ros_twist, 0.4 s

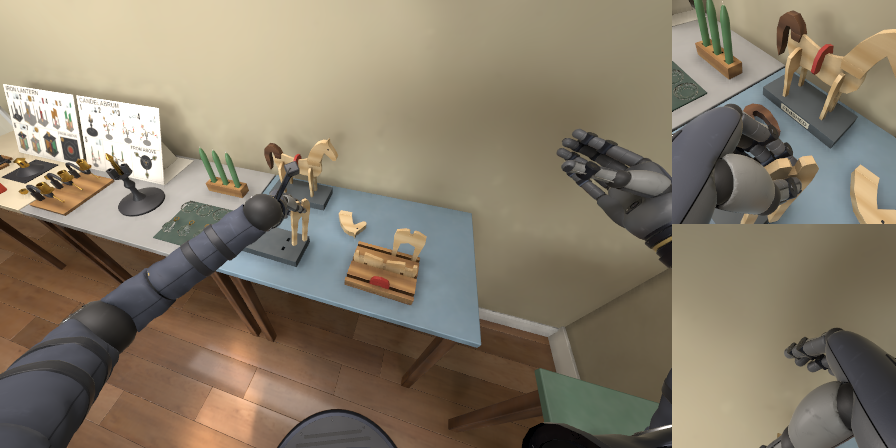R 422 -374 492, 68 71 15, 73 -68 -9, 96, tips 15 -12 123, 21 106 124, 4 106 125, -13 107 122, -28 104 102. L 645 51 197, 35 -57 -75, -79 -61 9, 4, tips 15 -39 125, 22 -58 125, 4 -58 126, -12 -59 122, -28 -70 109. Base. Camera 129 -6 692, 67 -6 -74, -8 -100 0

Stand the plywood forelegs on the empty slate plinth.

right_twist: {linear: {x: 0.000, y: 0.000, z: 0.000}, angular: {x: 0.00, y: 0.00, z: 0.00}}
right_gripper: {position: 0.096}
right_thumb: {thumb_x: 0.000, thumb_y: 0.000, thumb_z: 0.000}
right_index: {index_x: 0.000, index_y: 0.000, index_z: 0.000}
right_middle: {middle_x: 0.000, middle_y: 0.000, middle_z: 0.000}
right_ring: {ring_x: 0.000, ring_y: 0.000, ring_z: 0.000}
right_little: {little_x: 0.000, little_y: 0.000, little_z: 0.000}
left_twist: {linear: {x: 0.017, y: 0.130, z: -0.013}, angular: {x: -0.14, y: -0.50, z: 0.98}}
left_gripper: {position: 0.000}
left_thumb: {thumb_x: 0.000, thumb_y: 0.000, thumb_z: 0.000}
left_index: {index_x: 0.000, index_y: 0.000, index_z: 0.000}
left_middle: {middle_x: 0.000, middle_y: 0.000, middle_z: 0.000}
left_ring: {ring_x: 0.000, ring_y: 0.000, ring_z: 0.000}
left_little: {little_x: 0.000, little_y: 0.000, little_z: 0.000}
cmd_vel: {linear: {x: 0.000, y: 0.000}, angular: {z: 0.000}}
